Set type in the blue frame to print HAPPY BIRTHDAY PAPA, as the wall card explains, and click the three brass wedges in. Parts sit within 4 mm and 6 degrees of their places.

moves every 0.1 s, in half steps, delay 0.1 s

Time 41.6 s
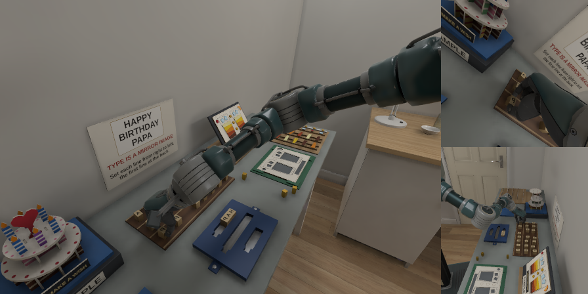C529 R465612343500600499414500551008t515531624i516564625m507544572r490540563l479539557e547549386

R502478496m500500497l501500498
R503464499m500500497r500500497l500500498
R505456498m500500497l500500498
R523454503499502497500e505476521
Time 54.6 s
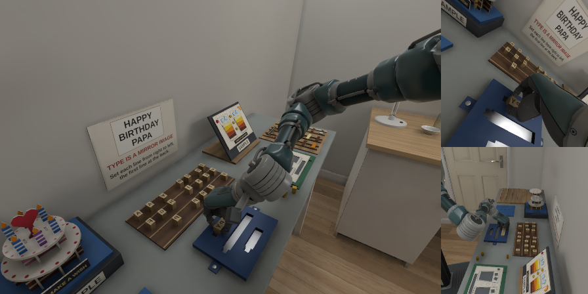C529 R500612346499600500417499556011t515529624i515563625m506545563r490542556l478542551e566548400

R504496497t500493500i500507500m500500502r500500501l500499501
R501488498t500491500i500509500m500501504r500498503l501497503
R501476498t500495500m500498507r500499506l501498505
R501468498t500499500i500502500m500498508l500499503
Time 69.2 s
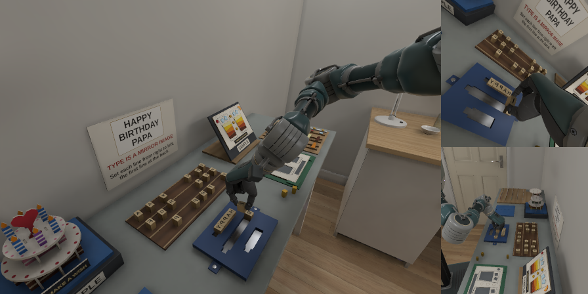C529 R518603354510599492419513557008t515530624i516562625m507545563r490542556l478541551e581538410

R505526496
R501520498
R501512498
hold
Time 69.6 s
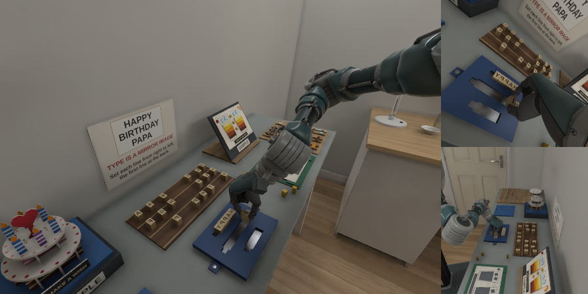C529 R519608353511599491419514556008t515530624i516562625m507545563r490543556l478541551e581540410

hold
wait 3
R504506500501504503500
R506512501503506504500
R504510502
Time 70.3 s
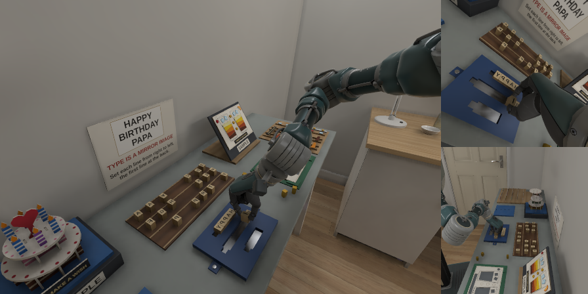C529 R519610354510599491419513558008t515530624i516562625m507545563r490543556l478541551e581541409

R499504502
R496502503
R496502503501500503500
R500502500504500506500
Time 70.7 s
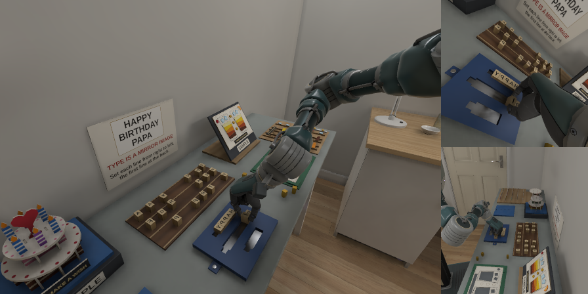C529 R519611354510599492420513558008t515530624i516562625m507545563r490543556l478541551e581541409

R504504497508500511500
R506506496510500516500
R509506496512500517500
R508504497508500511500
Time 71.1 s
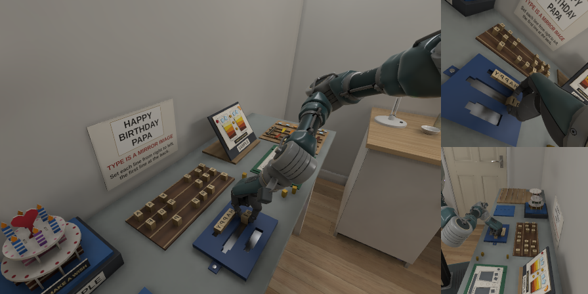C529 R519612354501600497419502559009t515530624i516562625m507545563r490543556l478541551e583544408

R507502499t502513496i501490497
R504502500
hold
hold
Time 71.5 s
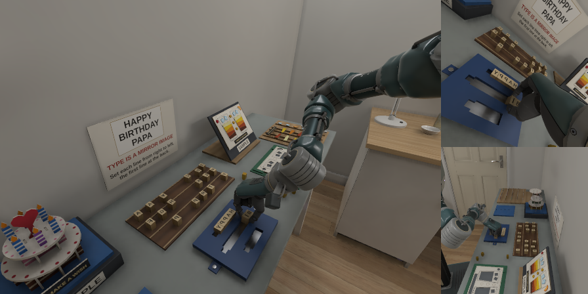C529 R520612355498600500419498559008t516531624i515563625m507545563r490543556l478541551e584544408

Rt500506499i501494499
R503502499500498500500t499500500i500500501
R503502499500500500500t500499500i500501500
Rt500499500i500502500
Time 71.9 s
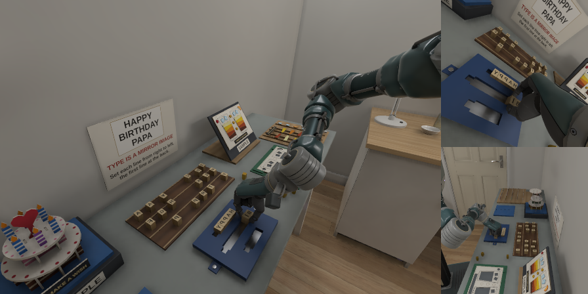C529 R520612355497600499419498558010t516529624i515563626m507545563r490543556l478541551e584544409

Rt501498499i500503499
Rt501497500i500503500
R502496496t500492500i500508500m500500503r500498504l500499503
R502488496t499491501i499509500m500498507r500499504
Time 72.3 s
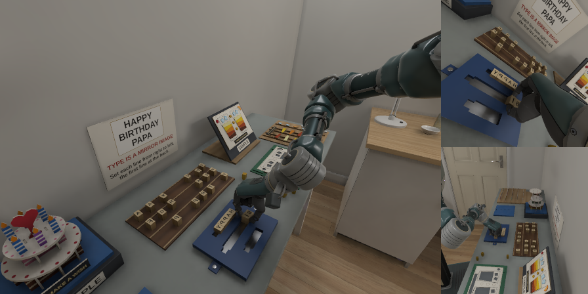C529 R520612355498600500419498559013t516528624i515566625m507545563r490543556l478541551e584544409

R501476498t499494501i500506500m500499509r500498507l501498506
R498468499t499499500i500501500l500499504
R487464507500502500500m500501504r500500503l500500502e494476508
R472462519500504500500r500500502l500500502
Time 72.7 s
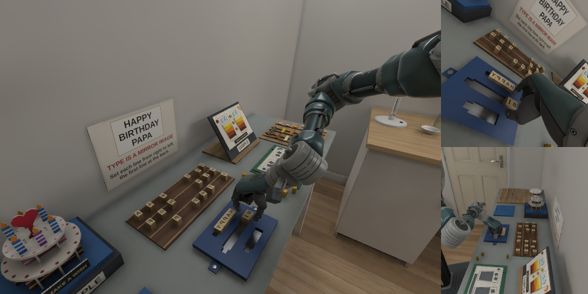C529 R520607355498600499419499559023t515521625i515573625m507543572r490541563l478539557e583541410

R451470535501506498500i500499500m500500502r500500502l501499502
R433480549501508498500l501499503
R416486558500508500500r500500502
R410492562500510500500e473484500
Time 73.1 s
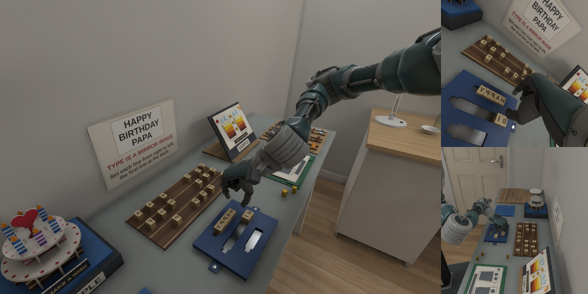C529 R508601364499600500422499563021t515521624i515572625m507543574r490541565l479539559e580537411

R420500556500510500500
R434508547500508500500
R454520533
R472526519500502500500
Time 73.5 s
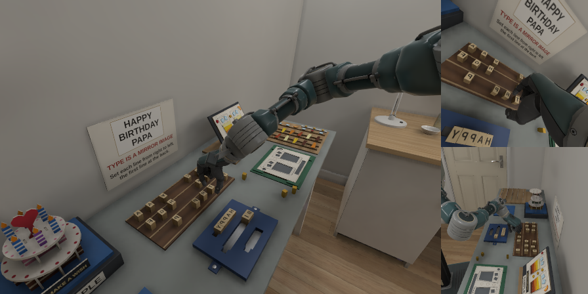C529 R492602376499600499426500568021t515521624i515572625m507543574r490541566l479539560e574537409

R489520508
hold
hold
hold
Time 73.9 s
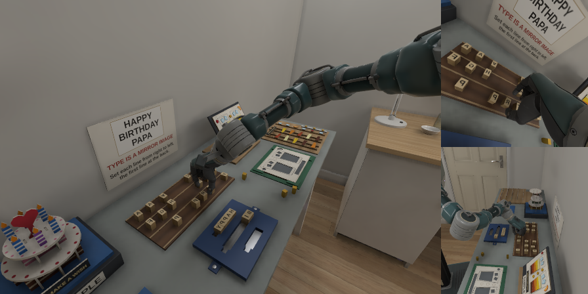C529 R489606378500600499427501568021t515521624i515572625m507543574r490541566l479539560e574538408

hold
R499510497502502501500t500502500i500497500
R497520496t500505500i500495500
R497524496t500502500i500498500
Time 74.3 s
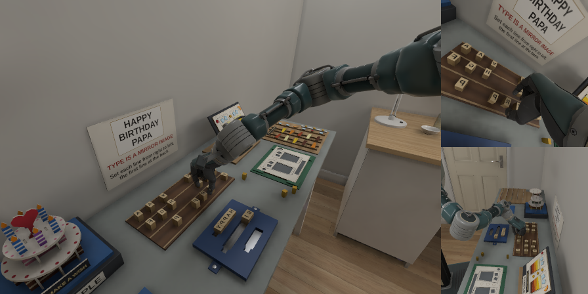C529 R489607378499600499427500568020t515522624i515570625m507543574r490541566l479539560e573539408

R499522497t500506499i500494499m500500499r500500499l500501499
R501516498t500499500i500499500m499500500r500499500
R501510498t500504499i500495499m499500499r500500499
R501504498t500500501i500501500m500500501r500499500l500500501
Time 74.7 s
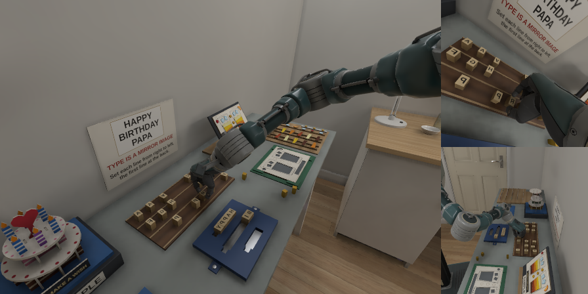C529 R488612378499600499427500568014t515526624i515566625m506543574r490540566l479539559e573541407

Rt500502500i500497500m500501500l500499500
Rt500499501i500502501m500500501r500500501l500500501
Rt500499500
Rt500502500i500498500
Rt500506500i500494500
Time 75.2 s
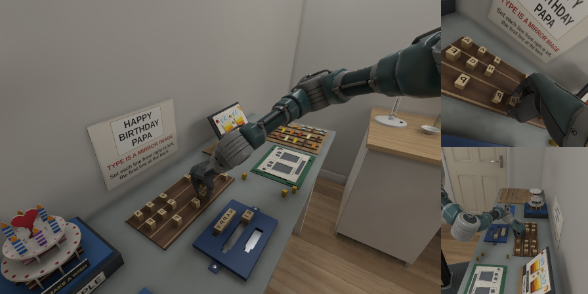C529 R488612378499600499427500568013t515527624i516566626m506543574r490540566l478539560e573541407

Rt500505500
Rt500501500i500498500
Rt500504498i500495498m500500499r500500499l500500499
Rt500509497i501491496m500500497r500500497l500500497
Rt501512496i502488496l501500497
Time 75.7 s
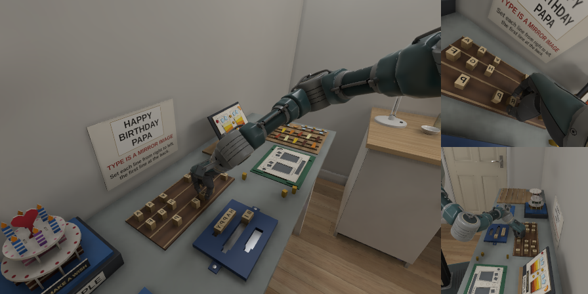C529 R488612378499600499427500569009t515529624i515562625m506544573r490540565l478539559e573541407

R504490497t501512497i502490497m500500497r500500497
R504478497m500500497r500500497l501501498
R501464498m500500497r500500497l501500498e500480509
R503456495500498500500i501489497m500500497r500500497l500500498
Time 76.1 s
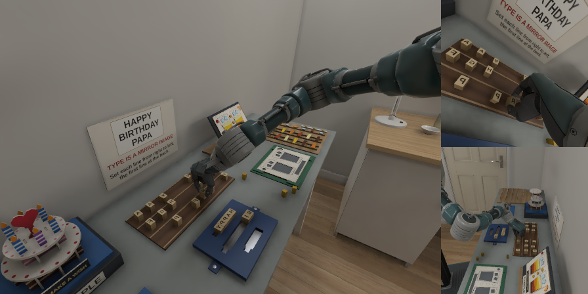C529 R489608378499600499427500569008t515530624i516562625m506544570r490540562l479540556e573539408

R512454486m500500497r500500497l500500498
R527460473497496496500
R546470454496494494500m500500497r500501497l500501498
R561482437495490493500
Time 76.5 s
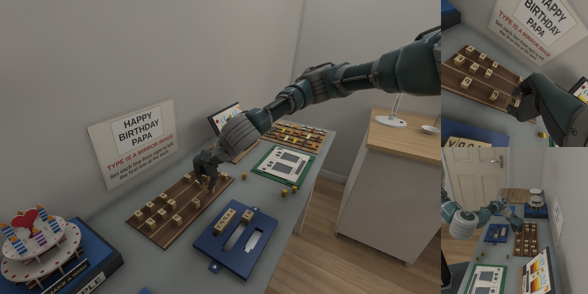C529 R494600373501600498425502566008t515530624i515562625m506544566r491540559l479540553e575536410

R575492424494488490500m500500497l500501498e512500504
R579500419492488489500m500501498r499501499e508502502
R574508425494490490500
R561514437493492492500
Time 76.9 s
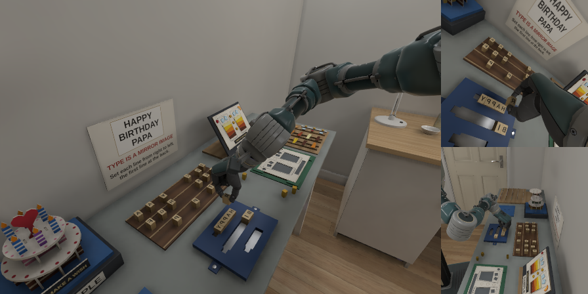C529 R510600357508599494420510560008t515530624i515562625m506545563r490542557l478541552e576537409

R543524455494494495500m500501499r500501499l500501499
R528532472497496496500
R514532485
R505528494
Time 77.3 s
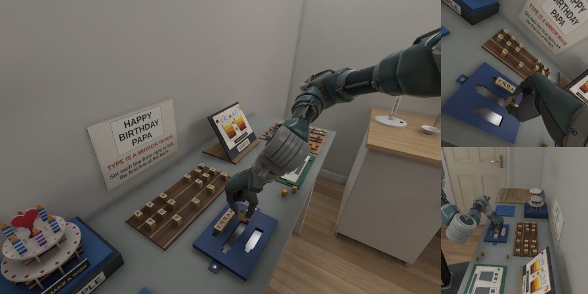C529 R516606350511599491419514557009t515530624i515562625m506546563r490542556l478542551e577541408

R501518498
R501512498
hold
hold
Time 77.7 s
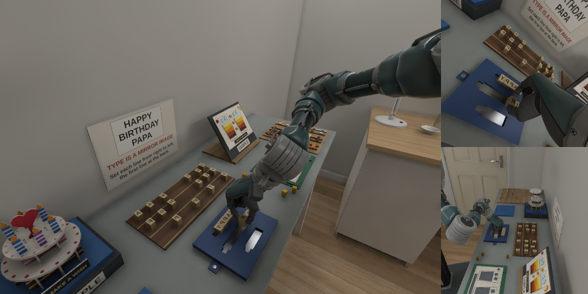C529 R516609350511599491419514557009t515530624i515562625m506546563r490542556l478542551e577543407

hold
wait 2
R503504499500498504500
R504508502499498506500
R504508502499498506500
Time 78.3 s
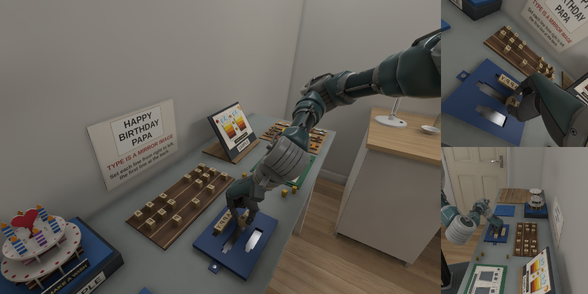C529 R517610350509599491418512556009t515530624i515562625m506546563r490542556l478542551e579543408

R501504503
R496502503
hold
R501502498504500505500
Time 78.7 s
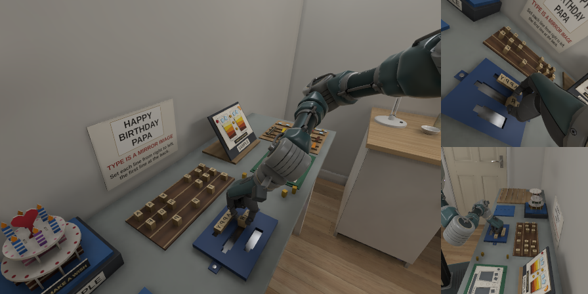C529 R516610351508599491418511556009t515530624i515562625m506546562r490542556l478542551e579543408

R504504497508500511500
R508506497510500516500
R511506496512500517500e506508496
R510506498
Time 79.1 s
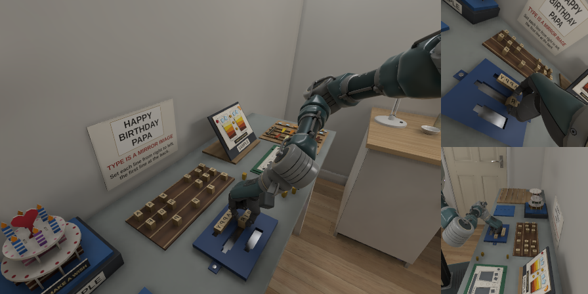C529 R517612351498600498417500556009t515530624i515562625m506546562r490542556l478542551e581545407

R504504500503500504500
hold
R503502499
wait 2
Rt500505499i501495499
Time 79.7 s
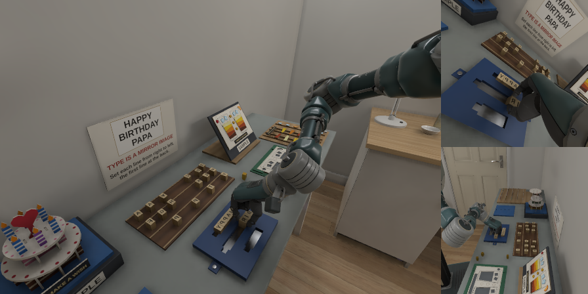C529 R517612351496600499417498556009t515530624i515562625m506546562r490542556l478542551e581545407

Rt500499500i500499500
Ri500501500
Rt500498500i500501500
Rt500498500i500502500
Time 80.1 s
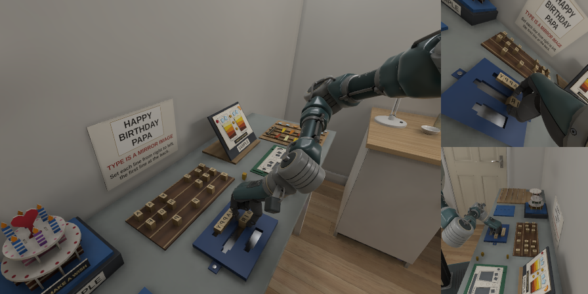C529 R517612351496600499417498556011t516529624i515564626m506546562r490542556l478542551e581545407

Rt500496500i500503500
R502496496t500491500i500509499m500498503r500500503l500498503
R502488496t500490500i500510499m500499503r500499504l500499503
R501476498t500494501i500506500m500499508r500498507l500499503
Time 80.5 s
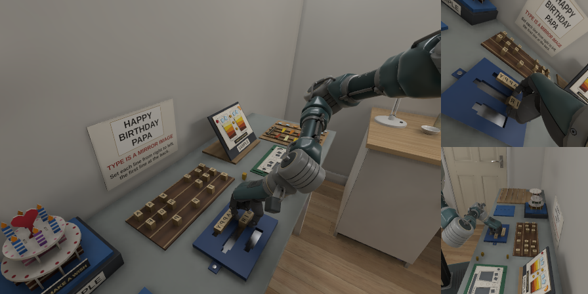C529 R518611351496600499417498556022t515521624i515571625m507544565r490542558l478541553e581544407

R500468500t499500500i500501500m500499507l501498504
R491462513m500500507r500500504
R480464530t500502500m500500504r500500502l501499503
R464470553501500498500r500500502
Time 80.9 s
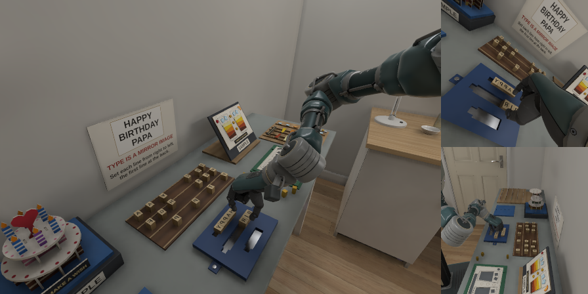C529 R515604355496600499417498556022t515521624i515573625m507544573r490541564l479539557e582540410

R449478573501498498500r500500502l500500502
R437486589501498498500
R433494596501498498500r500500501l500500502e511462514
R440502588501498498500e504470511
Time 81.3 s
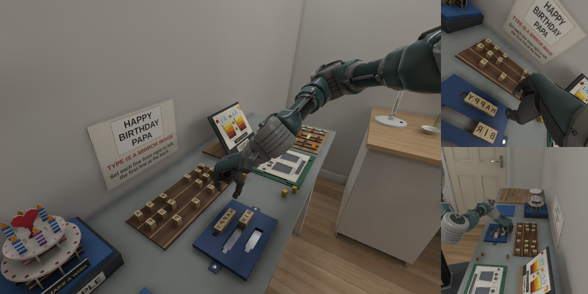C529 R503601373498600499416499555022t515521624i515573625m507544574r490541566l478539559e585532413

R452508572501498498500
R467520548
R478526529
R492520512
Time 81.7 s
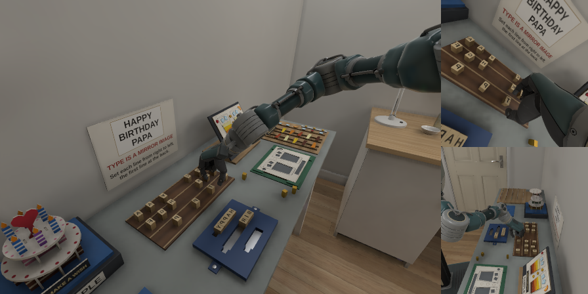C529 R495605385500600499416500554022t515521624i515573625m507544574r490540566l479539560e584531413

hold
hold
R501498498
hold
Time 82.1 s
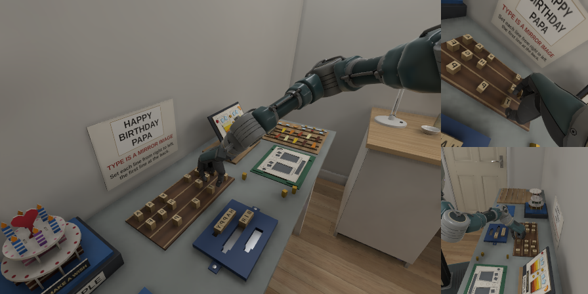C529 R495606386499600499416500554022t515521624i515573625m507544574r490540566l479539560e584531413

R501498498500498500500
hold
R502498496500500500500
R502502496t500503500i500499500
R499510497t500505500i500497500
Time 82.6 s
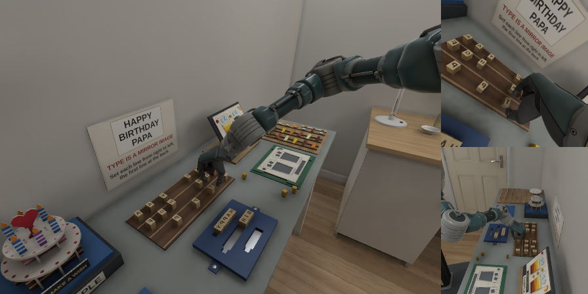C529 R495606386499600499416500554022t515522624i515573625m507544574r490540566l479539560e584531413

R496520498
R497524496i500497500
R499522497i500501500
R501516498500498500500t500505499i500496500m500500499r500500499l500500499
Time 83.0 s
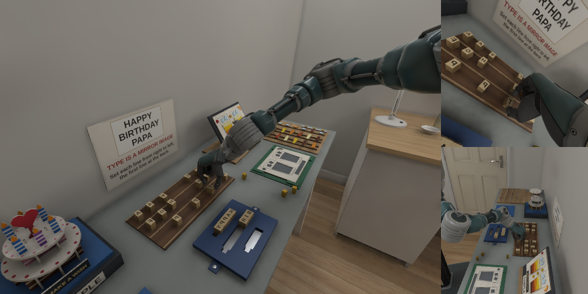C529 R494610386499600499416500554016t515526624i516570625m507544574r490540566l479539560e583534412

R501510498t499500500i500499500m500500501r500499500l501500500
Rt500502500r500499500
Rt500505499i500496499m500500499r500500499l500500499
Rt501500500i499500500m499500500r500501500l499500500
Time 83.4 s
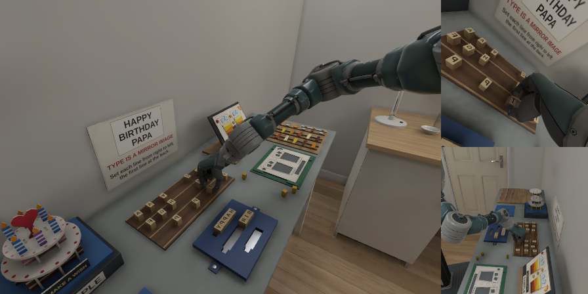C529 R494612386500600499415500553013t515528624i516568625m507543574r490540566l479539560e583534412

Rt500503499i500496499m500500499r500501499l500500499
Rt500497501i500502501m500500501r500500501l500500501
Rt500502501i500498501
hold
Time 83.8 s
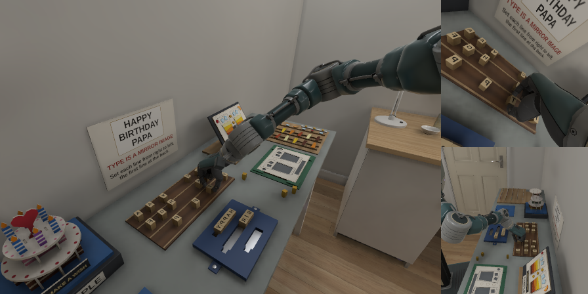C529 R494612386499600499415500553011t515529624i515567625m506543574r490540566l478539559e583534412

Rt500505500i500495500
hold
Rt500505498i500495498r500500499l501500499
Rt500509497i501491497m500500497r500500497l501500497
Rt501512496i502488496
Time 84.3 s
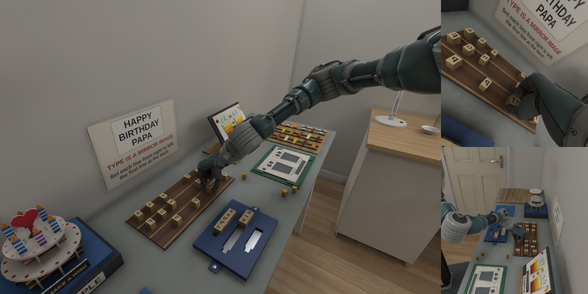C529 R494612386499600499415500553007t515532624i515565625m506543574r490540565l479539559e583534412

Rm500500497r500500497l501500497
R502492496m500500497r500500497l501500497
R502484496m500500497r500500497
R501470498i501489497m500500497r500500497l500500498
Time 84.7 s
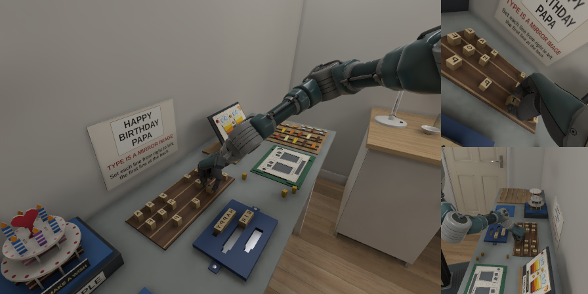C529 R494611386500600499415500553007t515532624i516564625m507544569r490540561l480539555e583534412

R501458498m500500497r500500497l500500498
R506454488
R514458471499502497500m500500497r500501498l500501498
R527466447496502494500e495490502
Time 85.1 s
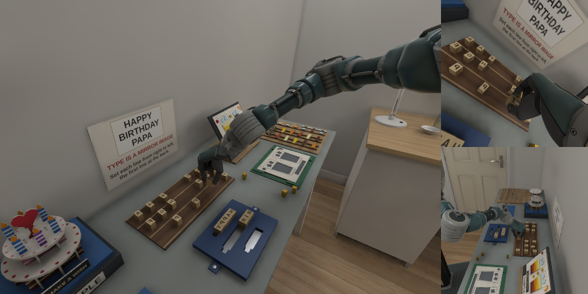C529 R495602383500600499415501553007t515533624i515565625m507544566r491540558l479539553e584531413

R540476422495502493500m500500497r499501498e487498498
R553488401496504491500e479514492
R560498387494504490500m500501498r499501499l500501499e470526485
R556504389494504490500e464530482
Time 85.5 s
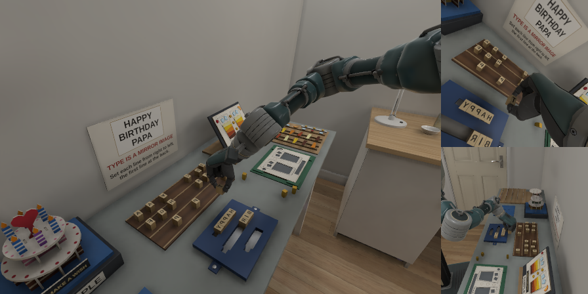C529 R505599364506600494417508555007t515533624i515565625m507544563r490541557l479540552e579533412

R550512406496502491500
R536520429496502494500r500502499l500501500
R526532453498502495500
R514534473497500496500
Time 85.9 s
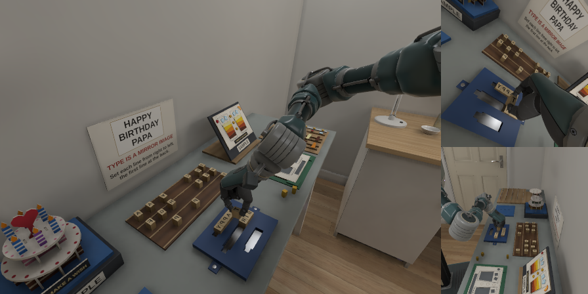C529 R514603348510599492419513557007t515533624i515565625m507545562r490543556l478542551e573541407

R506530488
R502520496500500500500
R501514498
R501508498
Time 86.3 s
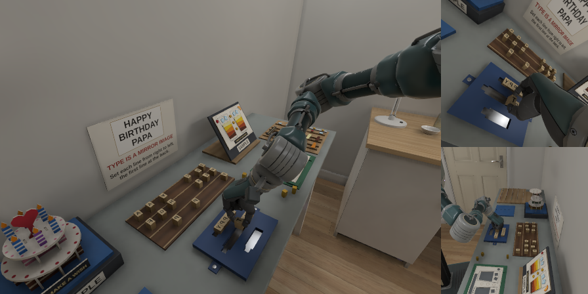C529 R514608347511599491419514556007t515533624i515565625m507545562r490543556l478542551e573543406

hold
hold
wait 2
R505504498501500503500
R509508500503500504500
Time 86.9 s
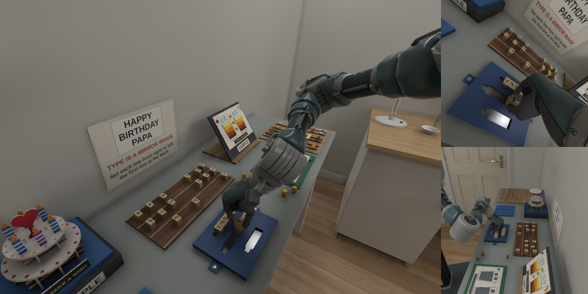C529 R514609347511599491419514556007t515533624i515565625m507545562r490543556l478542551e574543406

R506508501
R499504502
R497502501
R497500501501500503500
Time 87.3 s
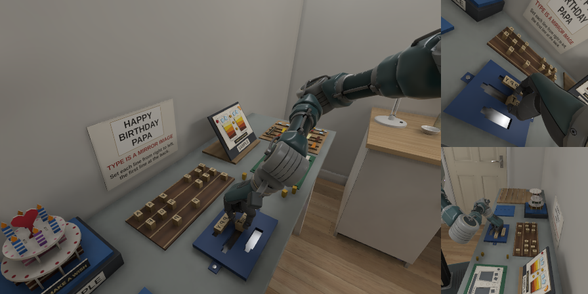C529 R515610348510599492418513557007t515532624i515565625m507545562r490543556l478542551e574544406

R500502500504500506500
R504504497508500511500
R507506495510500516500
R509506496512500517500e505510496
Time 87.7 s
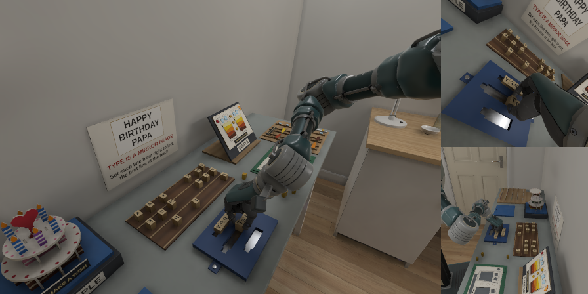C529 R515611348503600497418504557008t515532624i515564625m507545562r490543556l478542551e575546405

R508506497
R505504498503500504500
hold
hold
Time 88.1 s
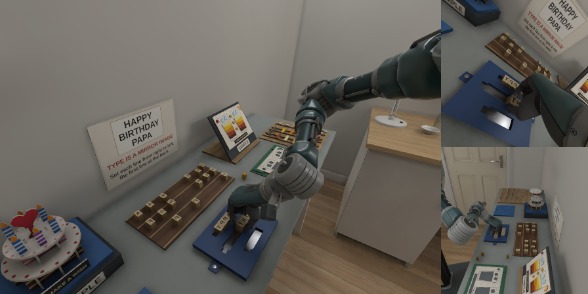C529 R516612348498600500418498557007t515532624i515564625m507545562r490543556l478542551e576546405

hold
Rt500506499i501495499
R503502499500498500500t500499500i500499500
R503502499500500500500i500501500
Rt500498500i500501500
Rt500497500i500502500
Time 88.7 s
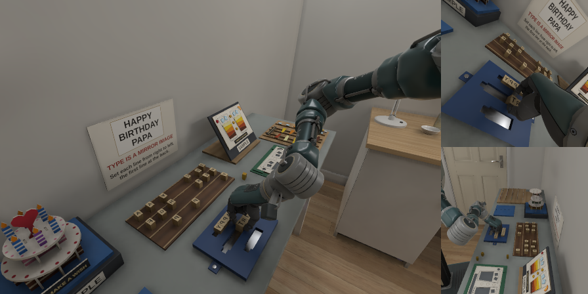C529 R516612348498600500418498557009t516531624i515566625m507545562r490543556l478542551e576546405

Rt500496500i500502500
R502496496t500490500i500507499m500499504r500499504l501498502
R502488496t499489501i500508500m500498507l500499502
R502476496i500505500m500498507r500498507l501498505
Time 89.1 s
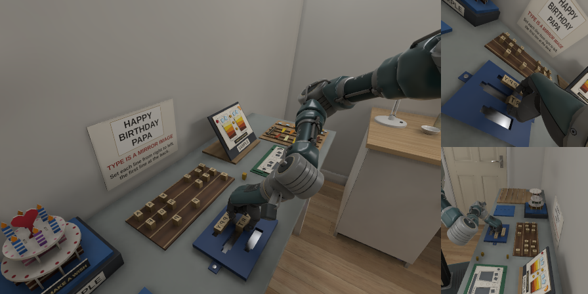C529 R516612348498600500418498557017t515525624i515571625m507544565r490542558l478541552e576546405

R500468500t500498500i500500501m500500506r500500504l500500504
R489466504t500501500i500498500m499501505r500501503l500499502
R475470510r500500502l500500502
R453474517t500501500
